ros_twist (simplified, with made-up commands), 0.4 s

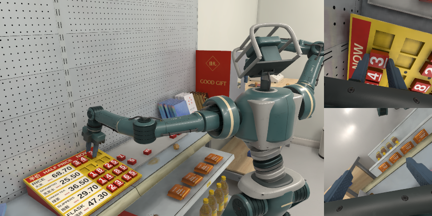R 347 -231 1262, 0 0 -100, 0 100 0, 110. L 356 716 1011, 18 19 -97, -83 -50 -25, 35. Base. Camera -777 798 1561, 89 -35 -30, -38 -92 -4

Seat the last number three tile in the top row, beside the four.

right_twist: {linear: {x: 0.000, y: 0.000, z: 0.000}, angular: {x: 0.00, y: 0.00, z: 0.00}}
right_gripper: {position: 0.110}
left_twist: {linear: {x: 0.001, y: -0.002, z: -0.017}, angular: {x: -0.07, y: 0.01, z: -0.02}}
left_gripper: {position: 0.025}
cmd_vel: {linear: {x: 0.000, y: 0.000}, angular: {z: 0.000}}
